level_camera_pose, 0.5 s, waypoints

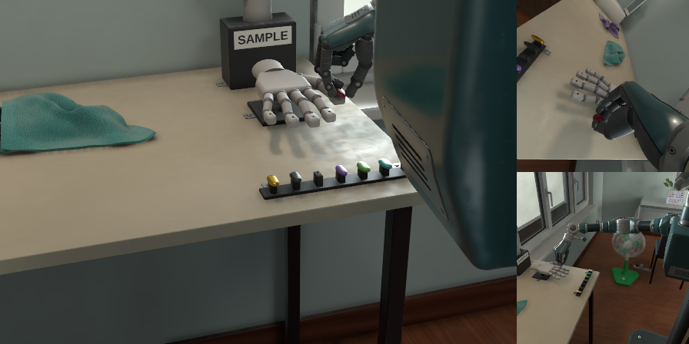R 119 456 1175, -11 99 10, -99 -11 -2, 7, tips 18 27 125, 21 56 125, 4 44 118, -9 33 67, -20 34 61. Base. Camera 534, -1 46 89, 100 2 0
R530614544489599510401489498007t500500500i500500500m500500500r500500500l500500500 B500500500

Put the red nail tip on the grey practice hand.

R529615544489599510401489498014t500498500i499500500m501508505r499500500l501500500
